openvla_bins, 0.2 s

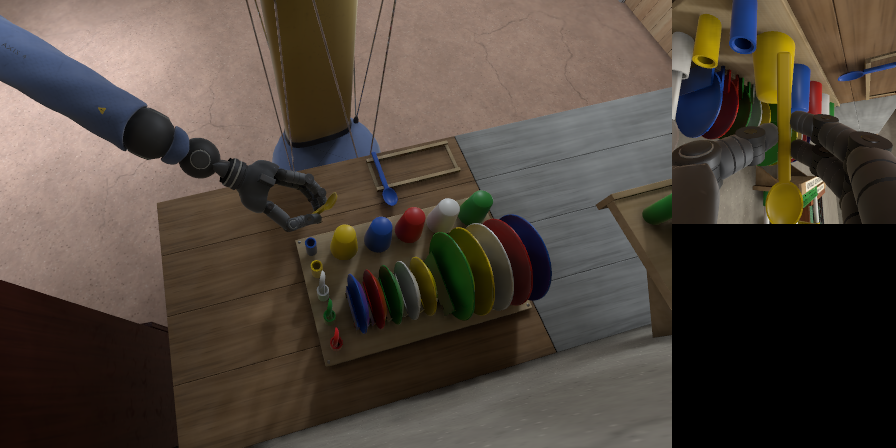R -46 -29 833, 82 37 44, 24 -92 31, 8, tips 0 -16 176, 15 14 179, -15 16 177. Base. Camera 927, 1 -39 -92

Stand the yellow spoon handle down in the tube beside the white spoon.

106 152 117 113 136 107 0 128 128 128 128 128 128 128 128 128 128 128 128
